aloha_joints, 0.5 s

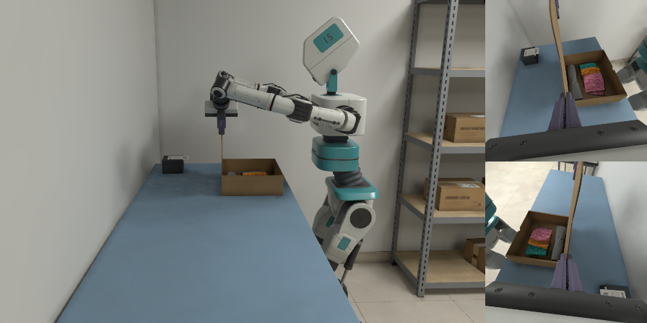R joints 102 37 -81 47 -52 98 -72, 584 -214 307, -1 67 -75, 100 2 0, 2. L joints 107 42 -92 55 -45 92 -70, 574 217 307, 2 -67 -74, -100 -2 0, 2. Torso joints 349. Base. Camera 519 2005 611, -2 -97 -24, -100 2 0
[1.862, 0.736, -1.606, 0.952, -0.779, 1.600, -1.221, 0.02, 1.779, 0.650, -1.422, 0.813, -0.911, 1.711, -1.258, 0.02, 0.349, 0.000, 0.000, 0.000]

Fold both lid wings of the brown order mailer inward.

[1.882, 0.819, -1.616, 1.106, -0.799, 1.499, -1.092, 0.03, 1.796, 0.748, -1.458, 0.997, -0.893, 1.594, -1.121, 0.03, 0.348, 0.000, 0.000, 0.000]
